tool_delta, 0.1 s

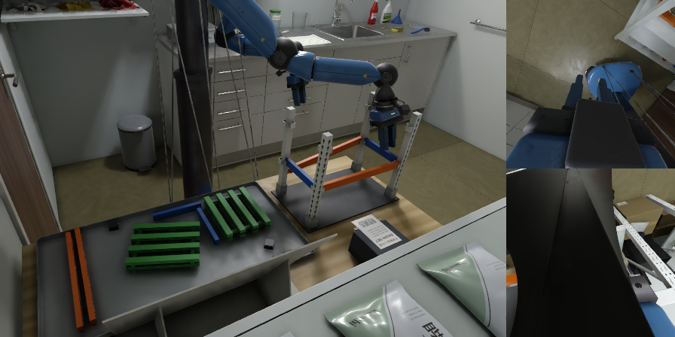R 469 551 993, 23 95 -20, 87 -11 47, 21. L 241 616 1467, 21 97 -15, -69 4 -72, 29. Base. Camera 730, 3 56 83, 100 -5 0

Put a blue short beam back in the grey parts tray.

R498487470497509501500 L500500500 B500500500
